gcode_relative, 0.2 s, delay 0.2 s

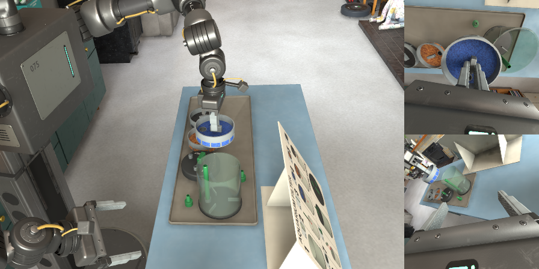R 447 -322 239, 57 66 -49, 54 -75 -37, 110. L 551 112 225, -1 0 -100, 0 -100 0, 11. Camera 779 -793 901, -23 76 -60, 97 24 -6

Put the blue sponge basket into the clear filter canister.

T1 G91 G1 X-0.1 Y-0.3 Z-0.3
T2 G91 G1 X9.7 Y-35.9 Z-2.6 A0.0 B0.1 C3.3 S0.0
